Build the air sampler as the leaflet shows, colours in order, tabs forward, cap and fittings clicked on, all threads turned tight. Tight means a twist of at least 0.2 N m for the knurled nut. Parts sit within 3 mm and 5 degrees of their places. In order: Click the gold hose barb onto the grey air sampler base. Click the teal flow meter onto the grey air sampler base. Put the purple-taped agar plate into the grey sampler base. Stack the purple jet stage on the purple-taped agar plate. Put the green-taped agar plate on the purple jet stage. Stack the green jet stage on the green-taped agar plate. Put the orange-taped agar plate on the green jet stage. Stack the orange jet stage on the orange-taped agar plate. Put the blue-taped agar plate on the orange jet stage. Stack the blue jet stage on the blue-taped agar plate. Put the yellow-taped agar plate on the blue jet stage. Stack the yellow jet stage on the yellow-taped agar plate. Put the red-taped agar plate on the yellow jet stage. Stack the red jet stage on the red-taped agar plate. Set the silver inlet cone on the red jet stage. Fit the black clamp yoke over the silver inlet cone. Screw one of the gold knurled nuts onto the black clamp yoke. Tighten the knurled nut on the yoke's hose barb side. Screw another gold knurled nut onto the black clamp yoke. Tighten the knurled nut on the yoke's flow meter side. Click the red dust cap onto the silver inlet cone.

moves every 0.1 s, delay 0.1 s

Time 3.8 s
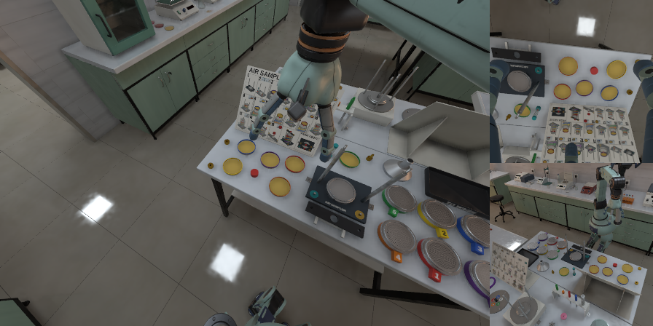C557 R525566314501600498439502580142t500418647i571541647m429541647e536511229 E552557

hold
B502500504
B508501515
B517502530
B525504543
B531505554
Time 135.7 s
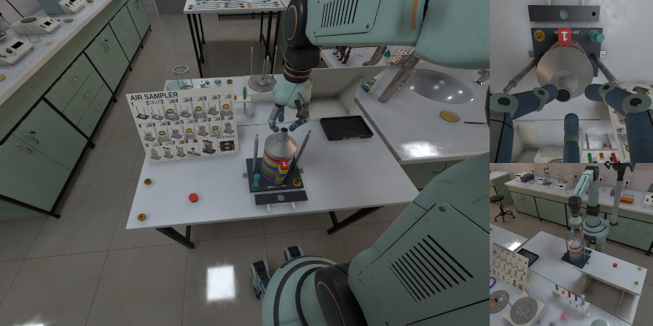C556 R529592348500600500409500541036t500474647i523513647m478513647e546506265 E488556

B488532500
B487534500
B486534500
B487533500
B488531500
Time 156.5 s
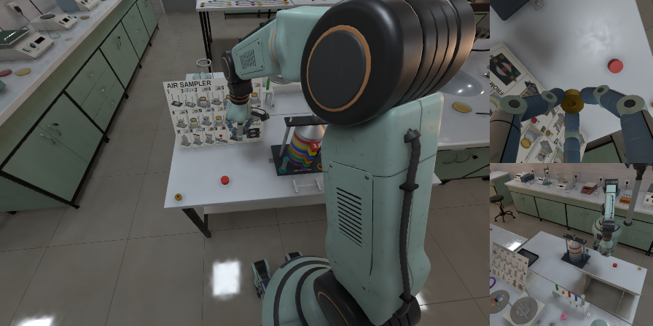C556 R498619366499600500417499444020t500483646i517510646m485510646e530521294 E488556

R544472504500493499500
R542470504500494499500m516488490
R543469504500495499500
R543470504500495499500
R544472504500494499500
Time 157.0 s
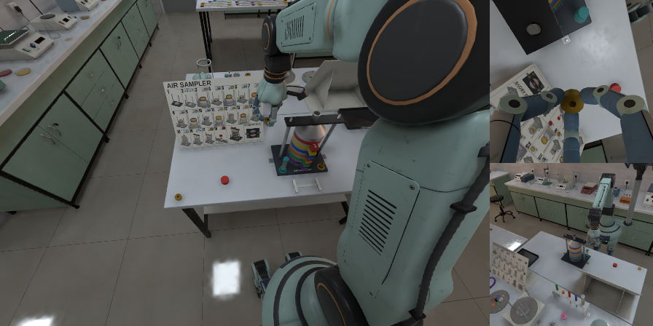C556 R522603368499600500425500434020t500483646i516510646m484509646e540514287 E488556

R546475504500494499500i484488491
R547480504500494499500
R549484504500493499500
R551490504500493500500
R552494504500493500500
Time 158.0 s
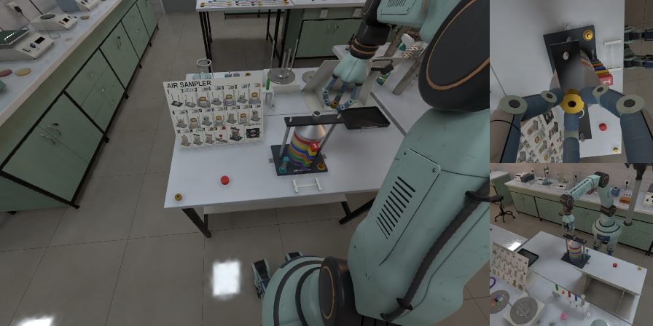C556 R577591372499600500444499417020t500483647i517509646m484509646e555514288 E488556

R521506501500497499500
R510503500
hold
hold
hold
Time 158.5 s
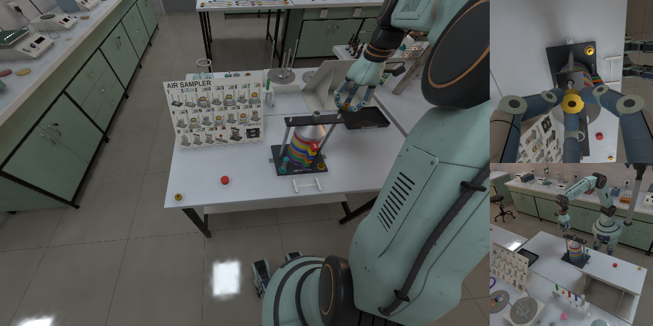C556 R585593372499600500447499415020t500483647i517509646m484509646e559516290 E488556

R499510501
R499519502
R500518501
R500513501
R500511500
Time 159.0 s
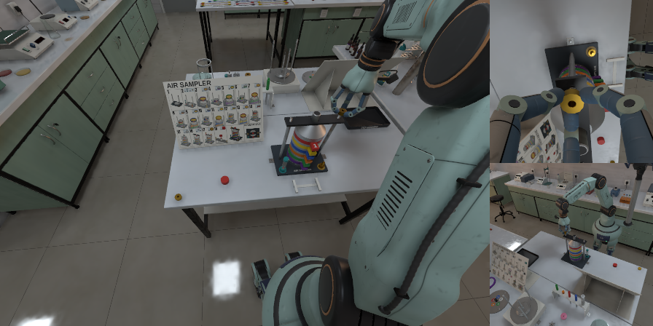C556 R584600373500600499447499415020t500483647i517509646m484509646e559517292 E488556

R500509500
R500505500
hold
hold
R501501500500523500500t501517491i482487489m518488489
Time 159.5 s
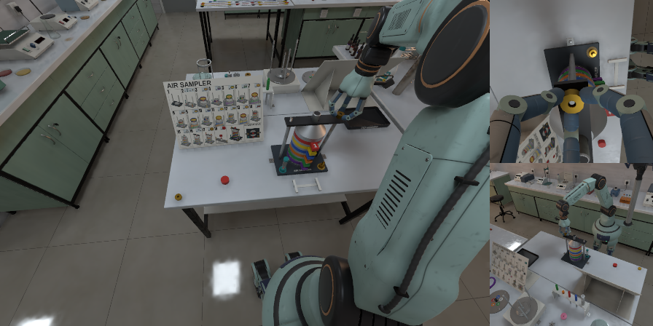C556 R584603373500600500447500415020t500483647i517509646m484509646e559517293 E488556

R501501500500546500500t501518491i481487488m518487488
R501501500500553500500
R501501500500554500500
R500500500500554501500
R500500500500555501500
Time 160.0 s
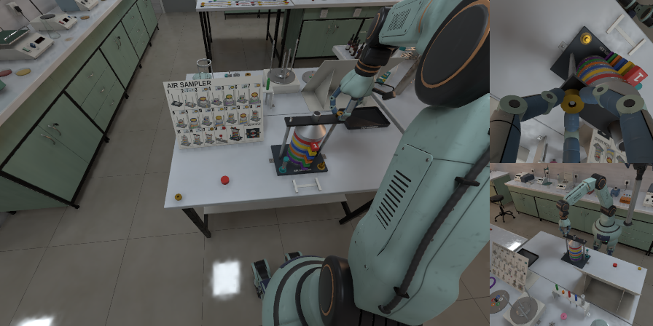C556 R585603373500600500401500485020t500483646i517509646m485509646e559517292 E488556

R500501500500554501500
R500500500500554501500
R500500500500554501500
R500500500500554501500
R500500500500554501500
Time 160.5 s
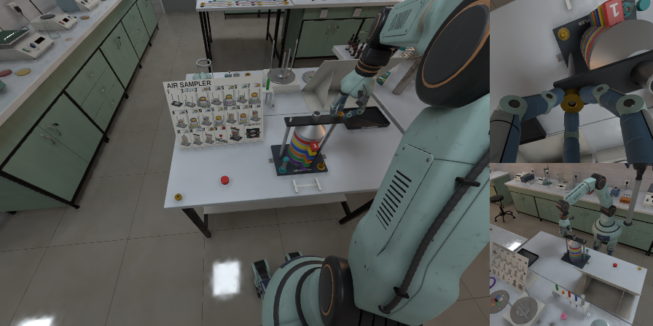C556 R585603373500600500436500577020t500483646i517509646m485509646e559517292 E488556

R500500500499554501500
R499500500499555500500
R499500500500554500500
R500500500501554501500
R500500501500554501500
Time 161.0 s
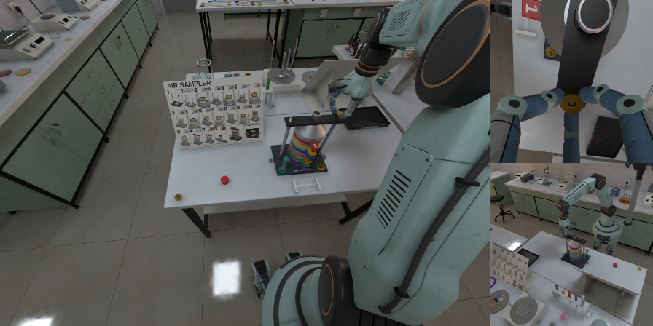C556 R584603372500600500534500594020t500483646i517509646m485509646e559517292 E488556

R500500501500554500500
R500500501500554500500
R500500501500555500500
R500500501500554500500
R500500501500555500500
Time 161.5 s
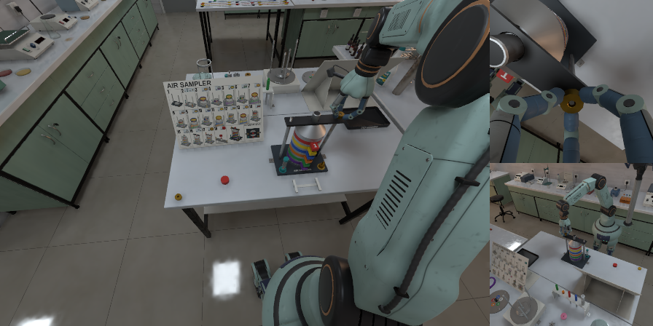C556 R584603372500600500598500519020t500483647i517509646m485509646e559517293 E488556

R500500501500554501500
R500500501500554500500
R501500501500554500500
R501500501500554500500
R501500501500555500500
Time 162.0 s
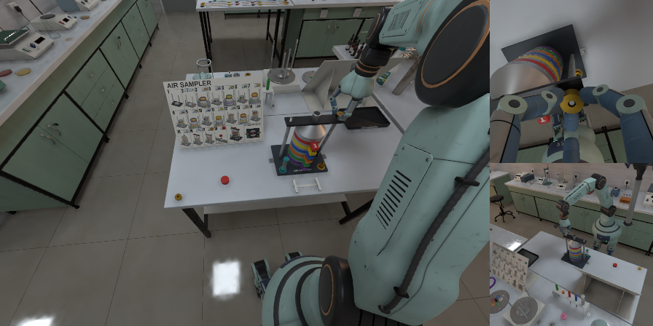C556 R584603372500600500566500425020t500483647i517509646m484509646e559517293 E488556

R501500501500554500500
R501500501500551500500t501514493i485491492m513489492
R501499500500531500500t500505498i495497498m505496498
R501499500500509500500t500499500i501500500m499500500
R501499500500491500500t500497500i503501500m498502500
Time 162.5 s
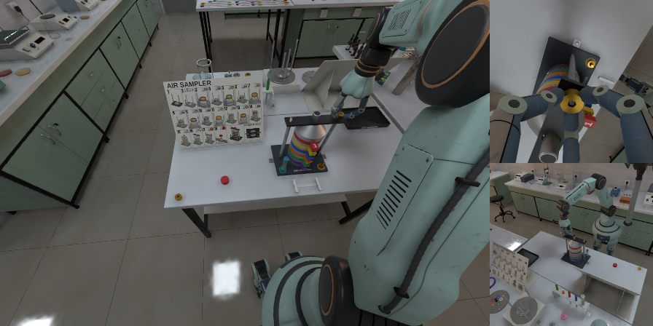C556 R584603373500600500494500400021t500482647i517510646m484509646e559517292 E488556

R501499500500478500500t500495500i504502500m496502500
R500500500500463500500t500489500i509505500m492505500
R500500500500451499500t500491500i506504501
R500500500500447499500m496503500
R500500500500445500500
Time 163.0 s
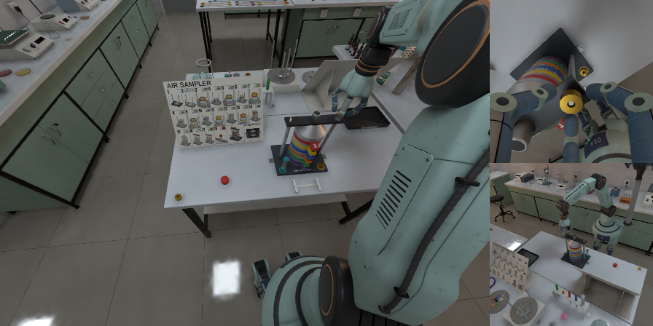C556 R584603373500600500554500416041t500472647i525514646m476514647e559517292 E488556

R500500500500445500500
R500500500500445500500t500501500
R500501500500446500500
R500501500501446500500
R500500500501446500500
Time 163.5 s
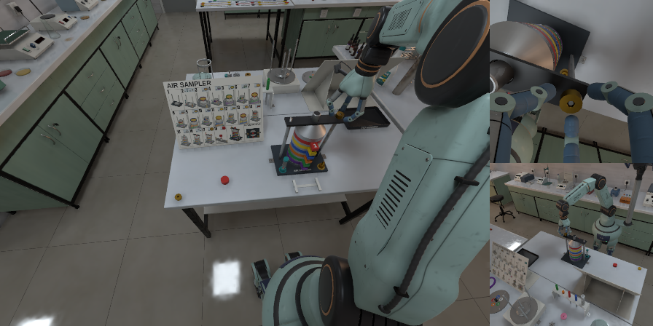C556 R584603373500600500600500504041t500472647i525515647m475515646e559517293 E488556

R500500500500446499500
R500500500500445499500
R500500500500445500500
R500500500500445500500
R500500500500446499500
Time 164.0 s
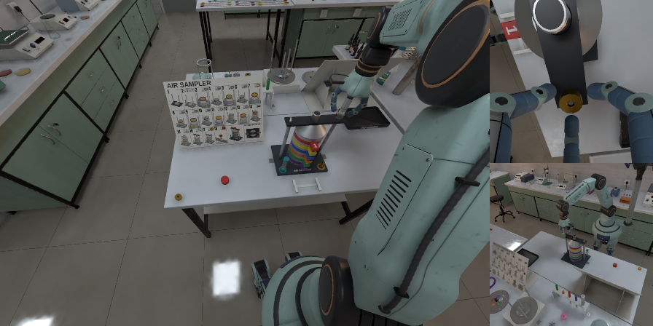C556 R584603373500600500547500588041t500472647i525515647m475515646e559517292 E488556

R500500500500446499500
R500500500500445500500
R500500500500445500500
R500500500500445500500
R500500500500445499500
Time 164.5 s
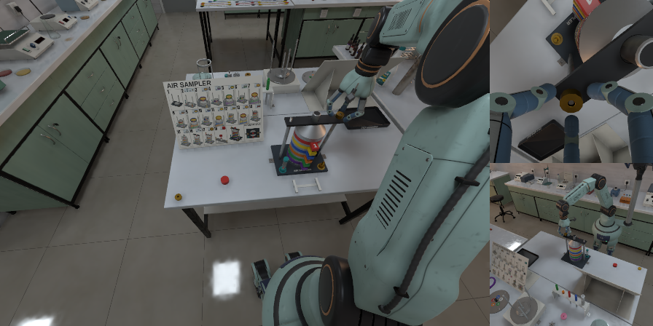C556 R584603373500600500448500585041t500472647i525515647m475515646e559517292 E488556

R500500500501445499500
R500500500501445500500
R500500500500446500500
R500500500500446499500
R500501500500445499500t500505500i495497500m504497500
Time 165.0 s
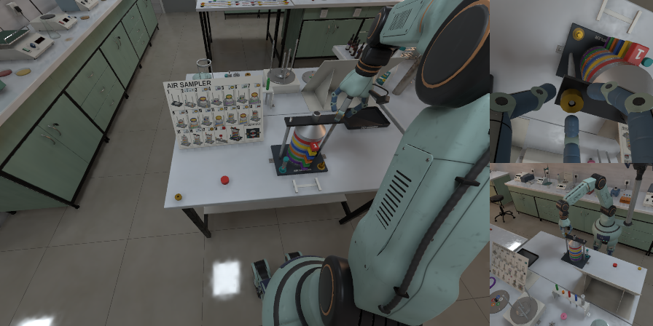C556 R584603373500600500400500498041t500472647i525515647m475515646e559517292 E488556

R500500500500446499500
R500500500500448500500t500505500i495497500
R500500500500457500500t500505500i495497500m504498500
R500500500501470500500t500505500i495497500m504498500
R500500500501485500500t500505500i495497500m504498500
